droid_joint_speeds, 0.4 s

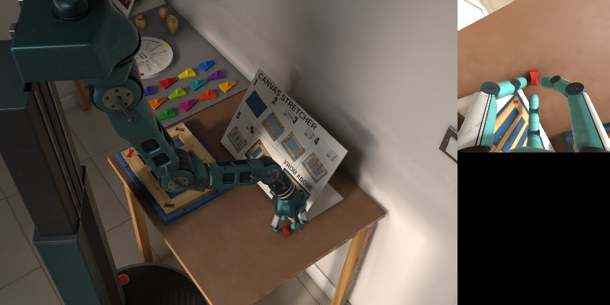R joints -11 11 68 -27 -47 -135, 492 43 38, 0 0 -100, -94 35 0, 30, tips 0 -23 153, 20 12 153, -21 12 152. Torso joints 827. Base. Camera 244 -859 1457, 5 64 -76, 100 -8 0

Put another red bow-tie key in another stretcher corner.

[-0.01, 0.05, -0.24, -0.13, 0.16, 0.15, 0.80, 0.000, 0.000, 0.000, 0.000, 0.000, 0.000, 0.000, 0.000, 0.000, 0.000, 0.000, 0.000, 0.000]
